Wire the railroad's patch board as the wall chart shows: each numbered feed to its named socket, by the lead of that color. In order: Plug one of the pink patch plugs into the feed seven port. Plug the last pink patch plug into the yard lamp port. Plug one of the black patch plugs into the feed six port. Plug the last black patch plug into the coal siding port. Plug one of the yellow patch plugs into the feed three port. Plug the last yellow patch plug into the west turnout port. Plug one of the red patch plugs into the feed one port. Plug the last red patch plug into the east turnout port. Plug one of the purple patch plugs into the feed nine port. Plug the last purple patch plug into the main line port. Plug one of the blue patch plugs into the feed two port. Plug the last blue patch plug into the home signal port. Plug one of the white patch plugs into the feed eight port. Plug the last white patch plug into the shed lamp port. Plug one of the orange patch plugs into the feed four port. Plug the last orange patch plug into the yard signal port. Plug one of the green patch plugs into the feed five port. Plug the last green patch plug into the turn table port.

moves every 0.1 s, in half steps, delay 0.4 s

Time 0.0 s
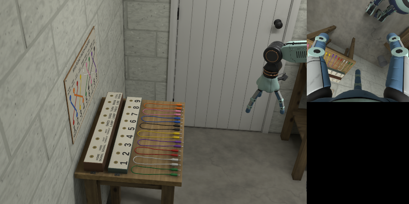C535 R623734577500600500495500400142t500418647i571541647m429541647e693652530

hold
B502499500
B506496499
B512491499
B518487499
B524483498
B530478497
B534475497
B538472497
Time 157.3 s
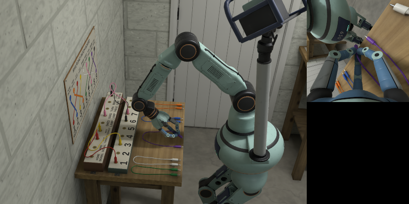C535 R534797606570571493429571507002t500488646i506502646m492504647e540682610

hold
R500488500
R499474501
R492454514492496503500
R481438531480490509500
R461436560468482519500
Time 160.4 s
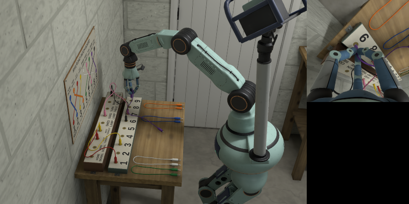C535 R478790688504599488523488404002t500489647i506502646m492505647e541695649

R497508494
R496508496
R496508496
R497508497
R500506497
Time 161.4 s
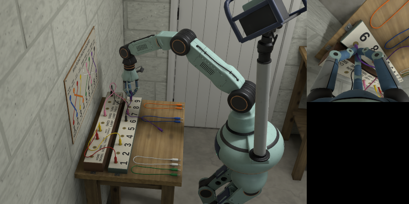C535 R477792686504599489523488403002t500489646i506503646m492505647e540696649

R500512500t500511493i486491491m517489489
R501514501t500513493i484490490m519488488
R501516501m518488488
R501518501
R500520500
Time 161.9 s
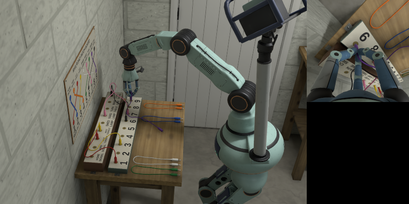C535 R477792686504599489523488403002t500490646i506504646m492506647e540696649

R500524500500500500500
R500526500
R501530499
R496502501500500500500
R497496500
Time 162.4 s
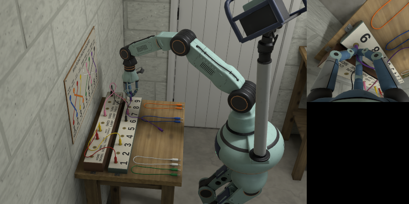C535 R477794686504599489523488403000t500490646i504503645m495507647e540696649

R497498500500500500500
hold
hold
hold
R499496499
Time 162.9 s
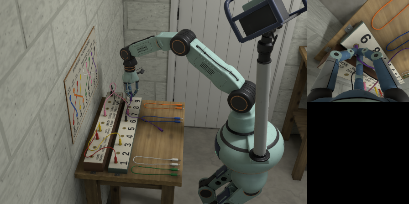C535 R477795687503599489523488403000t500491646i505502646m497508646e540696649

R497494497
R497494497
hold
R499496499t500513493
hold
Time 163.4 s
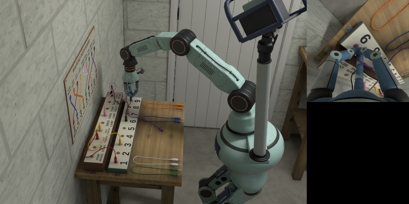C535 R477794687504599489523488403000t500491646i505498645m501507645e540696649

Rt500498498i501506500m493497500
Rt500496499
hold
Rt500495500i502505501m494498501
R499502501499500499500t500495500i503504501m494500501
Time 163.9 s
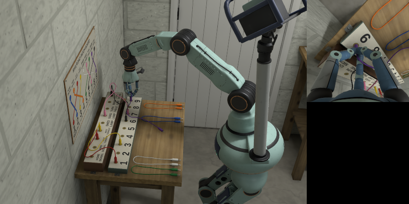C535 R477794686503599489523488403000t500490647i506498645m501507645e540696649

Rt500494500i504504501m494501501
R500500500t500493500i504503501m495502501
Rt500492501i504502501m496502501
Rt500491501
Rt500491501
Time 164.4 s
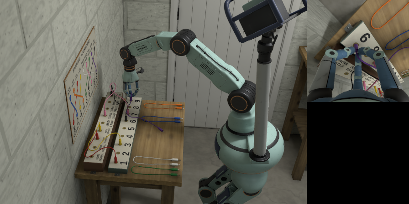C535 R477794686504599488523488404009t500483645i509505646m491505646e540696649

Rt500491501
Rt500491501
Rt500491500
Rt500491500
R500490500t500492500
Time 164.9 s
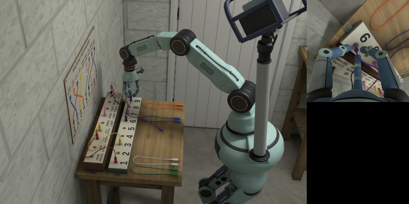C535 R477794686504599488523488404024t500470646i513507647m487508647e540696649

R500476500t500495500
R500456500
R500444500
R503448497501508499500
R507462493501520499500
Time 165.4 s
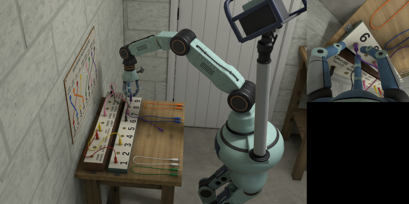C535 R477792686504599488523488404033t500457647i513507647m487508647e540696649

R510478484504540496500
R517494474506560494500
R525504463507572493500
R530504454506576491500
R537506444506578491500
